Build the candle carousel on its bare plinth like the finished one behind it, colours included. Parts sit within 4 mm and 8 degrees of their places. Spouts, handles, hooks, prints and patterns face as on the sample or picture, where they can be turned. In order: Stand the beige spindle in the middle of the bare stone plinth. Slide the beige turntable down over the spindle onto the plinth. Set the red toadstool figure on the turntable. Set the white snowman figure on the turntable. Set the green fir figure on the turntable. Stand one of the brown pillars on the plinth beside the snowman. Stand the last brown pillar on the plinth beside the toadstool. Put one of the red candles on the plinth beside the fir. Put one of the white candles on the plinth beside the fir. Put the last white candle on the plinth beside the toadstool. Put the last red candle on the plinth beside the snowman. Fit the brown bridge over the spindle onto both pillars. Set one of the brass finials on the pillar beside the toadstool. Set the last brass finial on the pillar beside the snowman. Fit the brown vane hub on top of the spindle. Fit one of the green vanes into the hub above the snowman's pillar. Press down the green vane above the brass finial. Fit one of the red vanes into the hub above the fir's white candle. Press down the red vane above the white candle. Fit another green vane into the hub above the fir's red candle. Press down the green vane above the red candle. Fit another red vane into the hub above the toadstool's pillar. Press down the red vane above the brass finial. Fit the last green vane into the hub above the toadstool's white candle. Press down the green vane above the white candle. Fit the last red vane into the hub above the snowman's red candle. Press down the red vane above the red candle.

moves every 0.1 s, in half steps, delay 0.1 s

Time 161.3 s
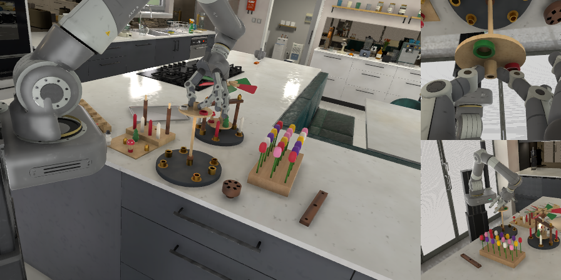C525 R500582484471582451583496444013t500480675i530595676m500517677r470597676e471483443

hold
hold
R501500498503506499500
R502498497503514499500e509500486
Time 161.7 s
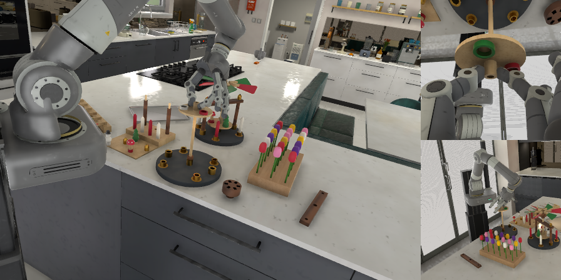C525 R500581484470582452582496443013t500480675i530595676m500517677r470597676e471483442

R502498497501516498500
R504498498501514498500
R501498498501510498500
R500498500500504500500
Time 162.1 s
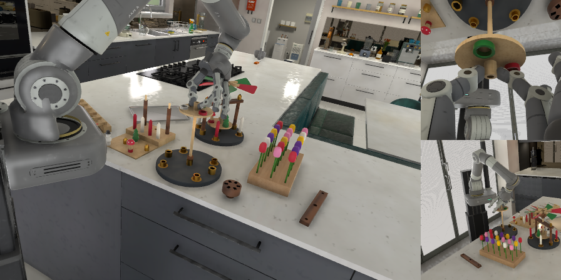C525 R501581483466583456575496435013t500480675i530595676m500517677r470597676e472483440

hold
hold
R500506500
R498510499
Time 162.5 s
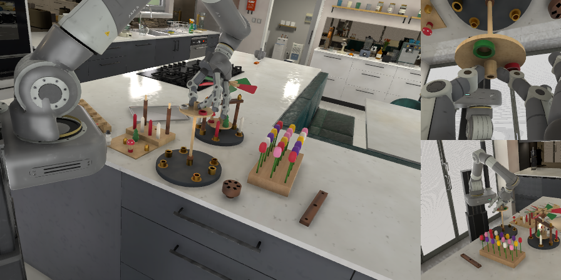C525 R501581483466583456575496434013t500480675i530595676m500517677r470597676e472483440

R499512497
R500512500
R500512500
R500514500
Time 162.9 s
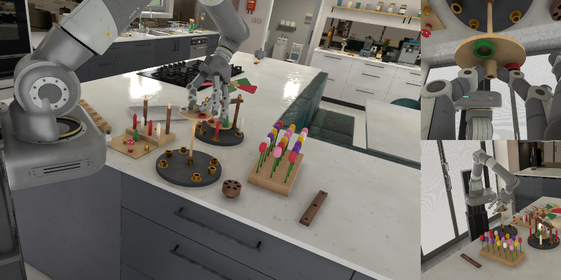C525 R501584483466583456575496434013t500480675i530595676m500517677r470597676e473484440

R500520500
R500528500
R500538500
R500546500
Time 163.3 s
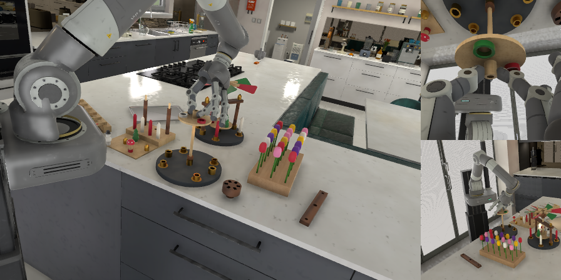C525 R501591483466583456575496434013t500480675i530595676m500517677r470597676e475486442

R500552500
R500554500
R500556500
R500556500e523526508
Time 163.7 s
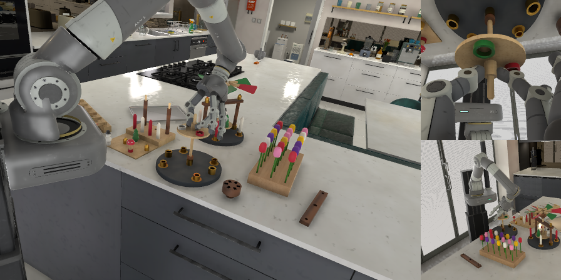C525 R501601483466583456575496434013t500480675i530595676m500517677r470597676e478490444

R500556500
R502556501
R499554502
R499552502
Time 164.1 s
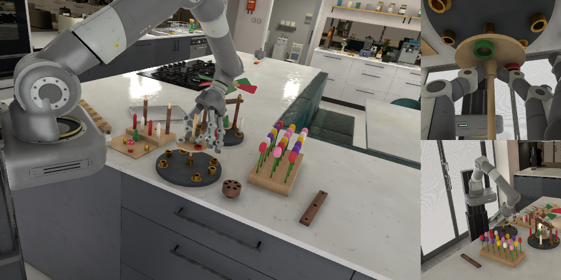C525 R501614483466583456575496434013t500480675i530595676m500517677r470597676e483496447

R501542498
R501534498
R500524500
R500514500m500477490r500499500
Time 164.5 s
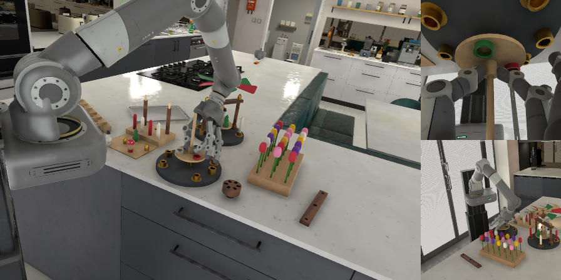C525 R501623483466583456575496434013t500480675i530595676m500517677r470597676e485501449

hold
R501502498
Rt500517493r500498500
hold
Rt500513495m500482493r500499500
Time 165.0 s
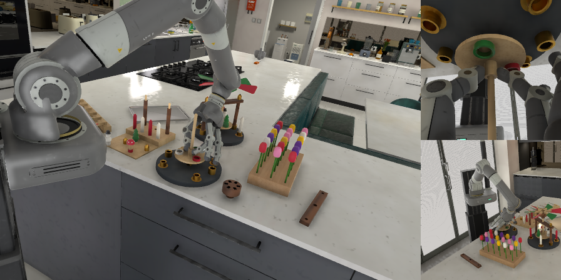C525 R501624483466583456575496434013t500480675i530595676m500517677r470594676e486502450

Rt500504498m500494498r500501500
Rt500499500m500501500r500502500
Rt500498500m500502500
Rt500497500m500503500
Rt500496500m500503500
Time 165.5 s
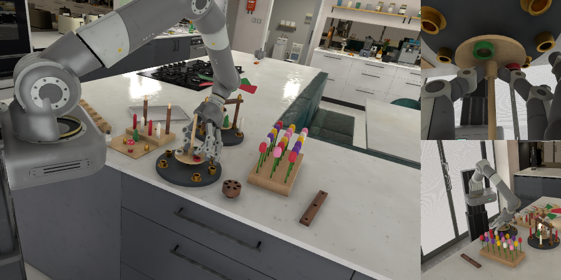C525 R501625483466583456575496434018t500478675i530595676m500520678r470596676e486502450

Rt500493500i500514493m500506500r500514492
Rt500493500i500520489r500517490
Rt500493501i500520488m500506501r500516490
Rt500494501i500515489r500515489
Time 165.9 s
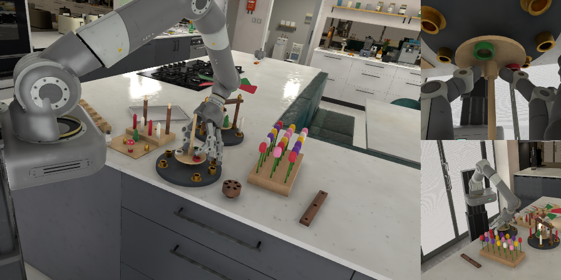C525 R501624483466583456575496434029t500471675i530613667m500524678r470611667e486502449

Ri500511491m500504501r500512491
Rm500504501r500510493
Ri500504496r500505496
Rt500501500m500499500
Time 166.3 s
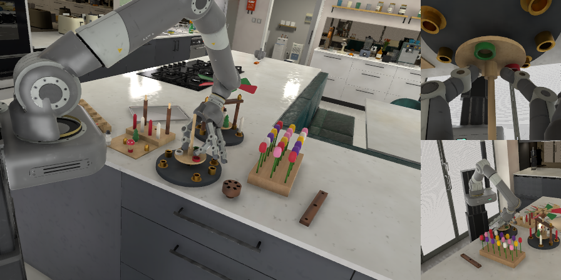C525 R501624483466583456575496434033t500469676i530623658m500525678r470624658e486502449

Rt500506498i500498502m500491497r500498502
R500498500t500511497i500495505m500484495r500496504
R504488505i500492506m500487496r500492506
R509476513t500499502i500502498m500509503r500504496
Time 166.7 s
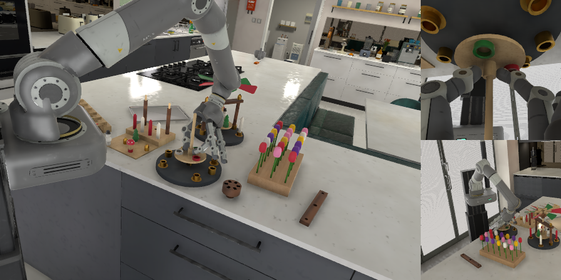C525 R501624483466583456575496434017t500475674i530621660m500515675r470620661e486502449

R515462521t500496502m500513504
R517452525t500493502m500515503e494494501
R513446517t500492501m500510501e493488496
R506442506t500494500m500505500r500501499e486478491
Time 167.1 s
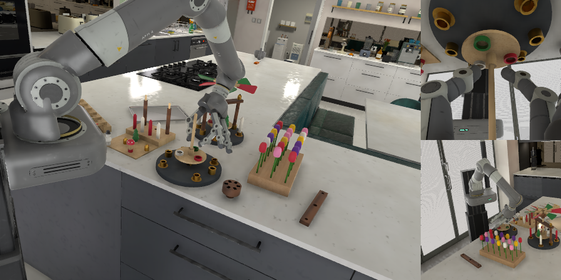C525 R504615488466583457575496434034t500471676i530624658m500528679r470624657e485501450

R502426501i500501499e478468486
R497408501e471458482
R487402501501504498500e466452479
R473406502502510497500
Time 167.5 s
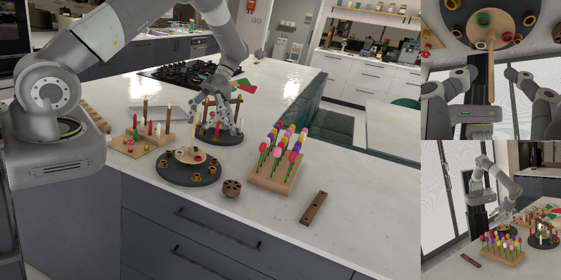C525 R504597489466584457575496434042t500467676i530624657m500531679r470625657e480494447

R452424505505516496500
R433446509507524493500
R420472511508530491500
R412494512509530489500
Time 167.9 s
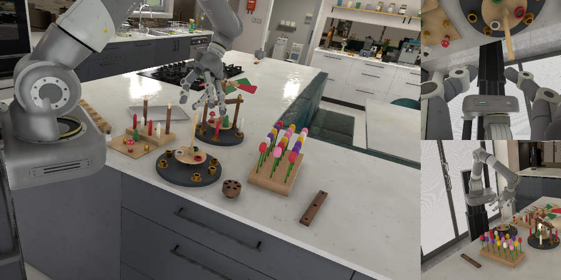C525 R492583490466588466564496423042t500467676i530625657m500532679r470625657e469481440

R409514513509530486500
R409528513509532486500
R409540513508532488500
R414548512506530487500
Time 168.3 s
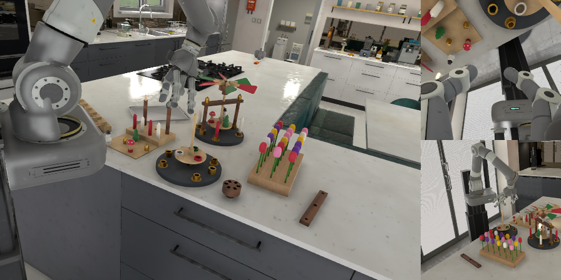C525 R472587493468593480543495410042t500466676i530625657m500532678r470625657e456471434

R419558512506526487500
R421564512505524489500
R430572510504520490500
R440578509503516492500e506512528
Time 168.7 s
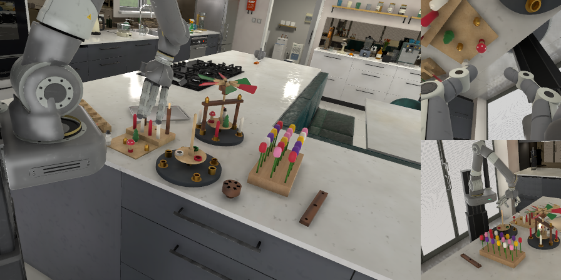C525 R454600496474596489524495403042t500466676i530625657m500532678r470625657e448468434

R452580508503510495500
R465578506502506497500
R482560503
R493538500
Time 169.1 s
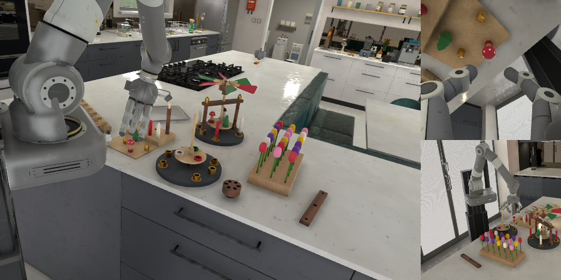C525 R444618498476597491517495402042t500466676i530625657m500532678r470625657e451472442

R500516500
hold
hold
R500514500
R500530500
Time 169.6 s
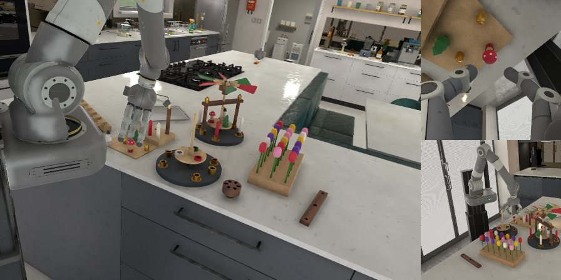C525 R444621498477597492517496402042t500466676i530625657m500532678r470625657e452475445

R499540502
R501540503
R500534500
R501524498
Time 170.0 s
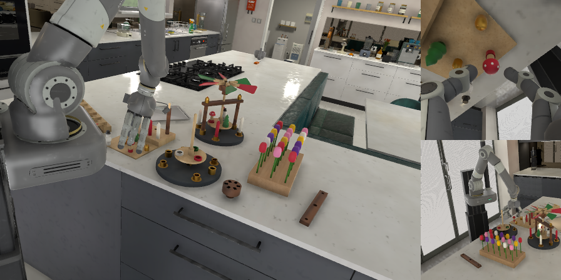C525 R444630498476597492517495402042t500466676i530625657m500532678r470625657e456480452

hold
R500502500
hold
Rt500505500m500494500
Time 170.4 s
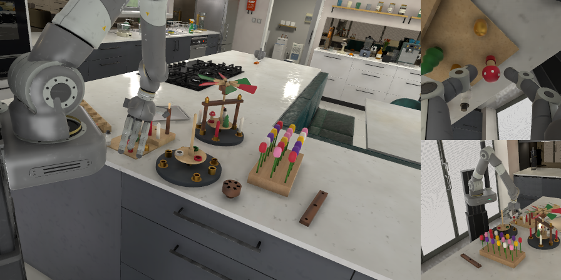C525 R444632498477597492517496402042t500466676i530625657m500532678r470625657e457481453

hold
Rt500505500m500494500
Rt500505500m500494500
Rt500505500m500494500
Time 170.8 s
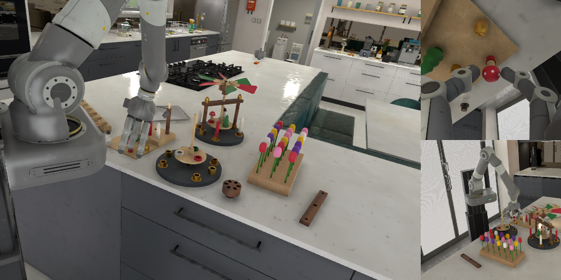C525 R444632498477597492517496402031t500471676i530625657m500526678r470625657e457481453

Rt500505500m500494500
Rt500501500m500497499
Rt500503499i500498502m500493497r500497502
Rt500507497i500494505m500488495r500494505
Rt500509497i500493506m500486495r500493506
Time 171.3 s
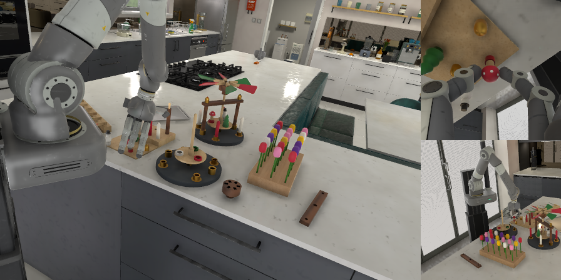C525 R444632498477597492517496402026t500473676i530624657m500522678r470624657e457481453

Ri500492506r500492506
Rt500509497i500492506r500492506
Ri500492506r500492506
Ri500492505r500492505
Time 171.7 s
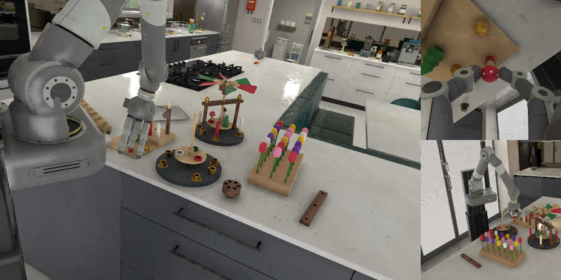C525 R444632498477597492517496402024t500474676i530615664m500521678r470615664e457481453

Ri500492505r500492505
R500492500i500492505r500492505
R500478500i500492505r500492505
R507456493500502500500i500492504r500492504
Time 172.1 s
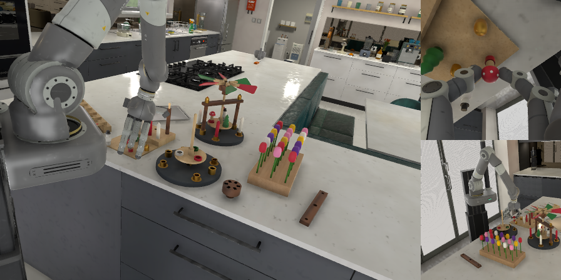C525 R444632498477597492517496402024t500474676i530606670m500521678r470606671e456480452

R519432481500508500500i500492504r500492504e484460440
R535420470502512501500
R552418459499516502500
R560422458499518502500
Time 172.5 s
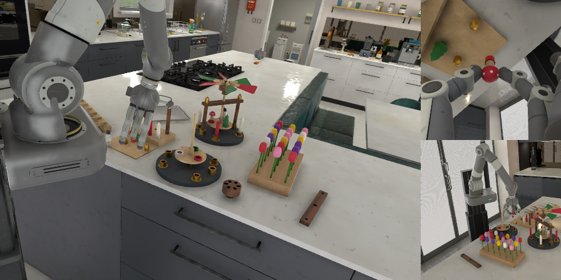C525 R448618495477597494512497401024t500474676i530597675m500521678r470596675e452472440

R567426457499520502500
R573428456499520502500
R578432459499522502500
R582436464497522501500
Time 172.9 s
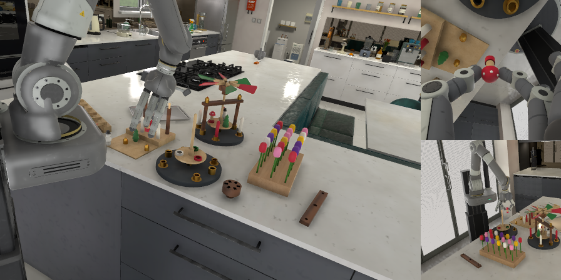C525 R462601485475597498497497400024t500474676i530596676m500521678r470595676e444465426

R585440466497522501500
R590444470500524500500
R594450475500524500500
R598462480500522500500
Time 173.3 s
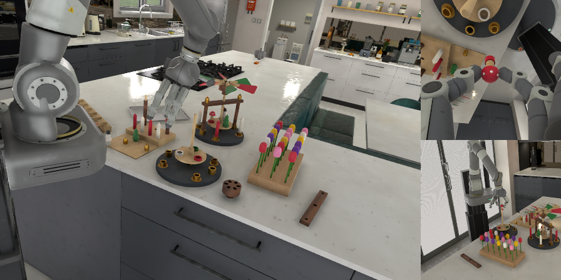C525 R481588478475597502479497402024t500474676i530596676m500521678r470595676e442463420

R601480486500520500500
R588504492497516501500
R566532497498510499500
R538564500
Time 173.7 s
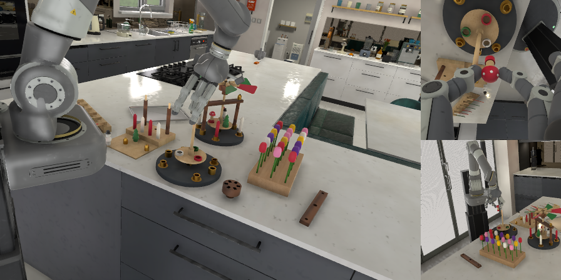C525 R502583475475597505465496407024t500474676i530596676m500521678r470595676e451466421

R514590500
R502602501e554530515
R499602502
R498584499
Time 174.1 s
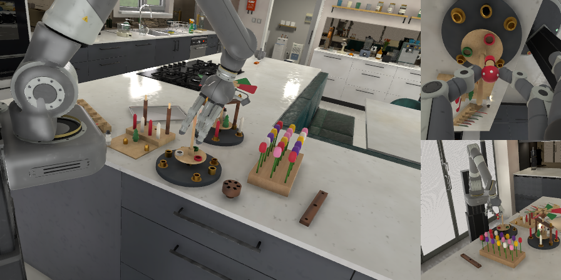C525 R507601475475597505463496407024t500474676i530596676m500521678r470595676e463472425

R497558501
R497532501
hold
hold
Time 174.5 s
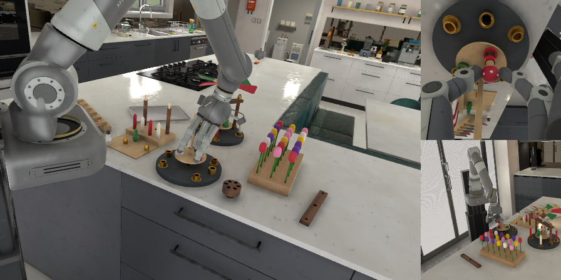C525 R507614475476597505463496407024t500474676i530596676m500521678r470595676e470477428

hold
hold
R498506499502504501500
R498512499502506501500
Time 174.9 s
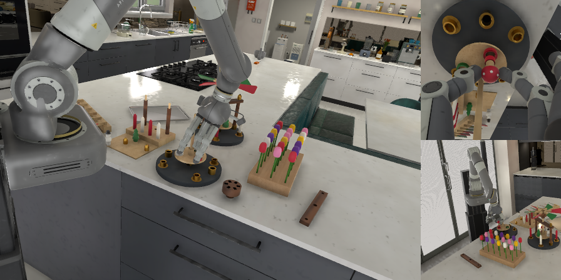C525 R507615475476597506463496407024t500474676i530596676m500521678r470595676e470477428

R499514497
R498512499
R498510499
R497508498
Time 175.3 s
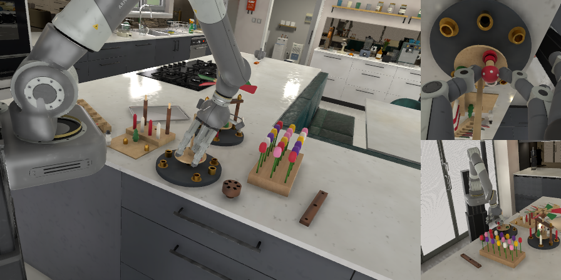C525 R507618475475597507461497408024t500474676i530596676m500521678r470595676e471478428

R493508496
R492508495
R495506497
hold
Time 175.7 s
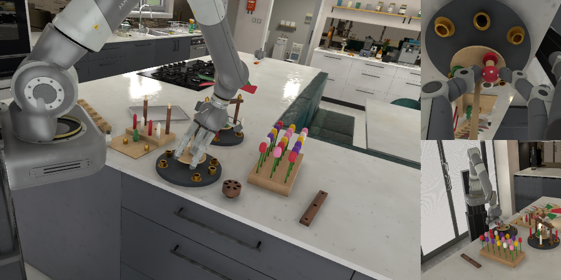C525 R506619474476597507461497408024t500474675i530596676m500521678r470595676e472478428

R500500500
hold
hold
Rt500506498i500499500m500491497
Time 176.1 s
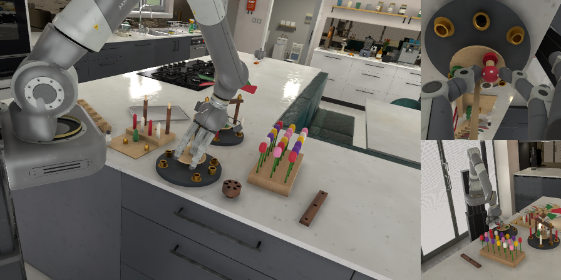C525 R506619474476597507461497408024t500474675i530596676m500521678r470595676e472478428

Rt500502499i500499500m500497499
Rt500499500i500501500m500501500
Rt500498500i500501500m500502500
Rt500496500m500503500
Rt500495500i500501499m500505500r500502499
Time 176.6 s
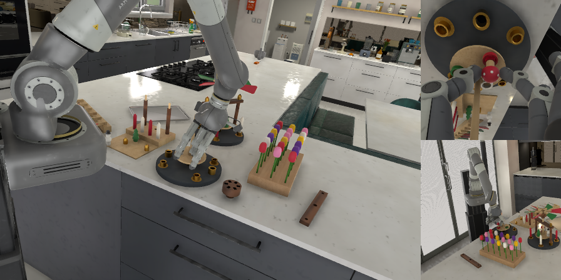C525 R506619474476597507461497408027t500473676i530596676m500524678r470595676e472478428

Rt500493500i500515492m500507500r500515492
Rt500496500i500519489r500517491
Ri500519488r500516490
Ri500515489r500515489
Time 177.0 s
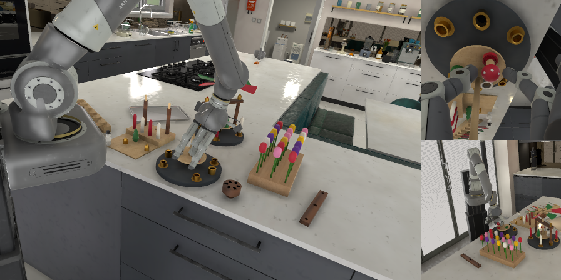C525 R506619474476597507461497408039t500467676i530608670m500530678r470607670e472478428

Ri500511492r500513490
hold
Ri500503497
Rr500501499
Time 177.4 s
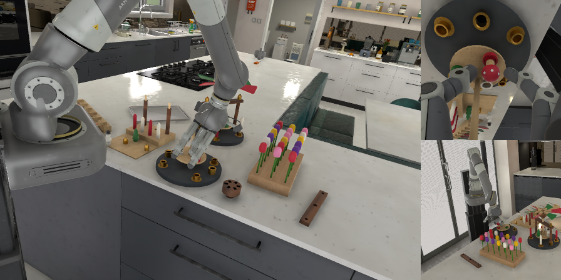C525 R506619474476597507461497408041t500467676i530623658m500531678r470623658e472478428

Ri500503497r500501499
R500496500i500504496
R500484500
R500466500
